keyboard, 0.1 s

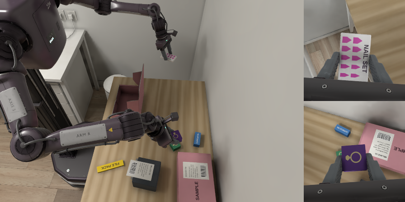R 90 756 415, 55 81 20, 34 1 -94, 41. L 103 846 1044, 31 94 -17, -49 0 -87, 55. Base. Camera 1014, 0 78 62, 100 0 0

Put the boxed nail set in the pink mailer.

R> a1 r1 w1 x5 L> a1 w1 x6 B -1 1 0.1
